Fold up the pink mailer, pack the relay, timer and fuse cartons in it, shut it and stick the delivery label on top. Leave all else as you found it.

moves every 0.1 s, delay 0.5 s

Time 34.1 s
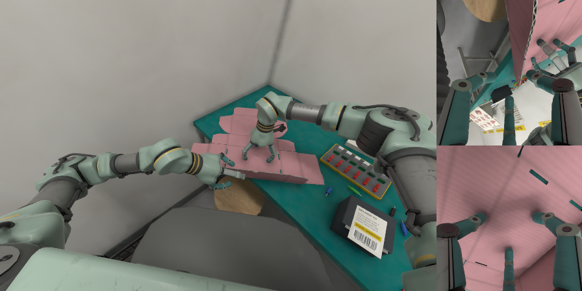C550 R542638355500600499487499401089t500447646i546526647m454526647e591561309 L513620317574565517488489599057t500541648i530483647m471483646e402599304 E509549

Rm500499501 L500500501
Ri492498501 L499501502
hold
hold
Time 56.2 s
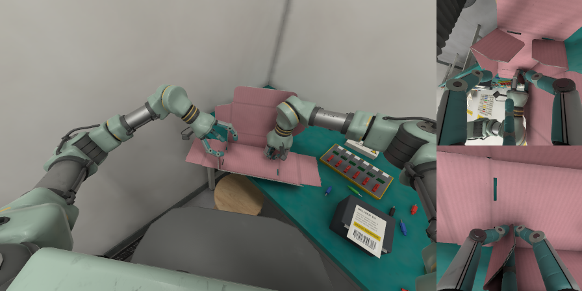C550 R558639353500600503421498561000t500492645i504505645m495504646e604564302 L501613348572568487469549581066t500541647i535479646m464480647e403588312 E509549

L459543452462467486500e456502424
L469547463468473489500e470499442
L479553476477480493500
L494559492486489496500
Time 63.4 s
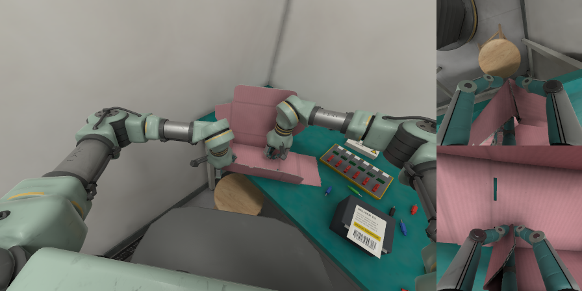C550 R557639353500600502421499561000t500492645i504505645m495504646e604563302 L503637338505598521421492560032t500520644i516490642m472483647e430576327 E509549

Lt500493498i495503498m522514490
Lt500492497i494503497m522514489
Lt500492496i494504496m523515488
Lt500491496i493505496
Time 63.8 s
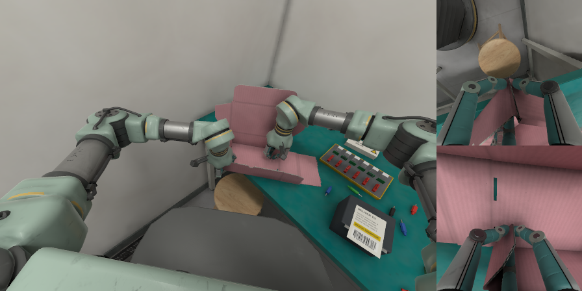C550 R557639353500600502421499561000t500492645i504505645m495504646e604563302 L503637338505598521421492560020t500514643i510494640m476485646e430576327 E509549

Lt500491495i492505495m524516487
Lt500490495i492506495
Lt500489494i491506494m524516486
Lt500488493i490507493
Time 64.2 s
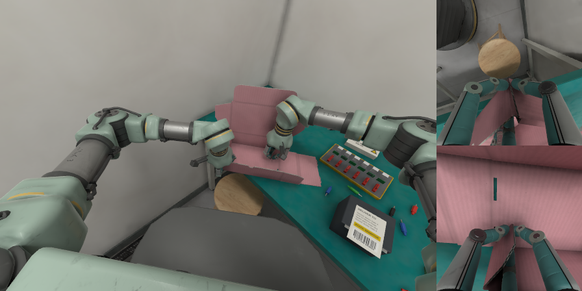C550 R557639353500600502421499561000t500492645i504505645m495504646e604563302 L503637338505598521421492560017t500513643i508495640m478486646e430576327 E509549

Lm524516485
Lt500487493i489508492m525517484
Lt500487492i488509491m526517483
Lt500486491m527518482
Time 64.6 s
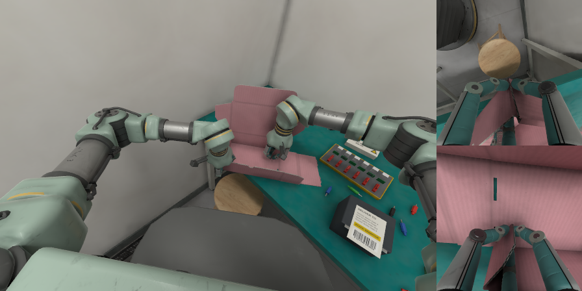C550 R557639353500600502421499561000t500492645i504505645m495504646e604563302 L503637338505598521421492560014t500513643i508495640m480487646e430576327 E509549

Lt500485491i487510490
Li486510489m527519481
Lt500484490i486511488m528519480
L500500501500500500500
Lt500482489i485512487m529520479
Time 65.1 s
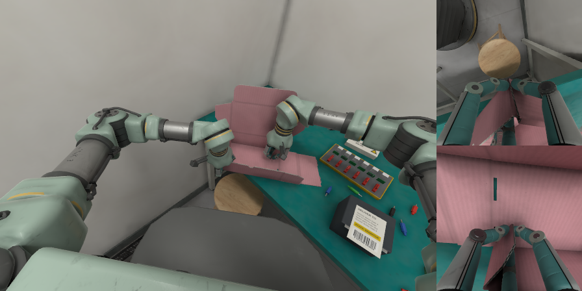C550 R558639353500600502421499561000t500492645i504505645m495504646e604563302 L503637338505598521421492560013t500512642i507495640m481488646e430576327 E509549

Lt500482488i484512486m530520478
Lt500481487i483513485m530520477
hold
Lt500480487i482514484m531521476
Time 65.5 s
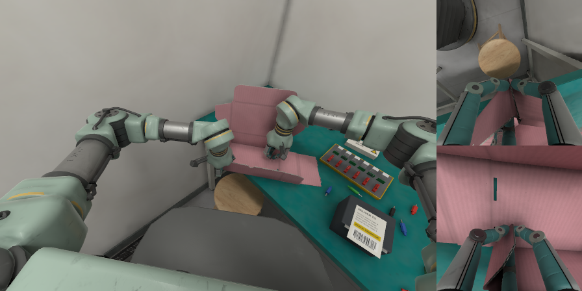C550 R558639353500600502421499561000t500492645i504505645m495504646e604563302 L503637338506598521421492560012t500512642i507496640m482488646e430576327 E509549

Ri468478464m534480465 L500500501500500500500t501479486i481514483m531521475
Ri468478465m533479465
Lt500484490i485511488m524517483
Lt500494497i495504496m509506495
Ri467478465 Lt500501500i501500500m499500500
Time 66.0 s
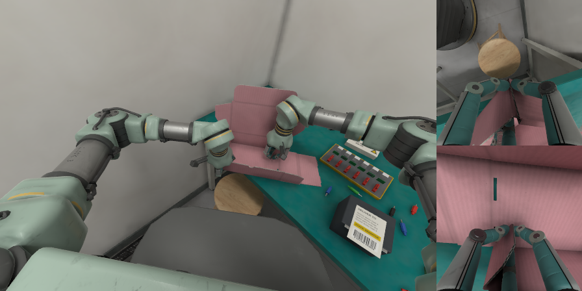C550 R558639353500600502421499561000t500492645i504505645m495504646e604563302 L503637339506598521421492560011t500512642i507496640m483489645e430576327 E509549

Lt500502500i502499500m498499500
Lt500503500i502499500m498500500
Lt500503500i503498500m498500500
Lt500513502i513493504m492498500
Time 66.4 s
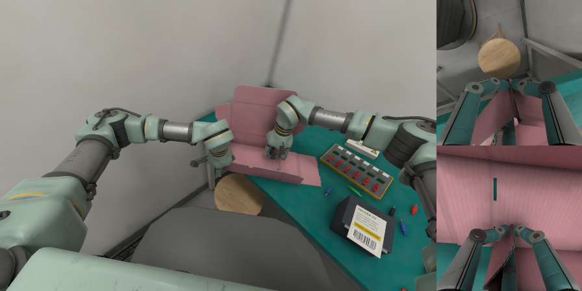C550 R558639353500600502421499561000t500492645i504505645m495504646e604563302 L503637339506597521421492560012t500513642i507496640m483488646e430576327 E509549

Lt500513503i514492505m491498500
Lt500511503i512493505m491498500
Li507495503m494500501
Lt500503501i504497502m496501501
